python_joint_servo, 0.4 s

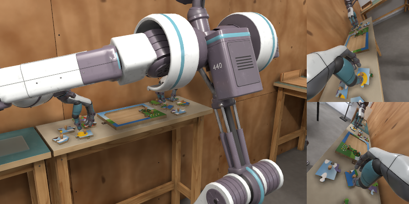R joints 93 67 -84 108 108 -52 -51, 616 -245 61, 1 4 -100, 17 98 4, 34, tips 21 31 154, 34 85 155, 9 85 154. L joints 66 81 -60 123 96 -45 -34, 522 299 59, 1 -3 -100, -42 91 -3, 34, tips 21 -31 154, 34 -85 154, 9 -85 154. Torso joints 480. Base. Camera -664 705 552, 79 -53 -31, -56 -83 -1
right.servo_j([1.626, 1.164, -1.462, 1.891, 1.893, -0.912, -0.882])
right.gripper.move(0.034)
right.move_thumb(0.021, 0.031, 0.154)
right.move_index(0.034, 0.085, 0.155)
right.move_middle(0.009, 0.085, 0.154)
left.servo_j([1.158, 1.422, -1.050, 2.153, 1.681, -0.794, -0.585])
left.gripper.move(0.034)
left.move_thumb(0.021, -0.031, 0.154)
left.move_index(0.034, -0.085, 0.154)
left.move_middle(0.009, -0.085, 0.154)
torso.move(0.480)
base.move(0.000, 0.000, 0.000)

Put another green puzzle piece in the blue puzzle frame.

right.servo_j([1.586, 1.152, -1.466, 1.873, 1.879, -0.883, -0.906])
right.gripper.move(0.021)
right.move_thumb(0.021, 0.037, 0.154)
right.move_index(0.034, 0.077, 0.155)
right.move_middle(0.009, 0.080, 0.154)
left.gripper.move(0.033)
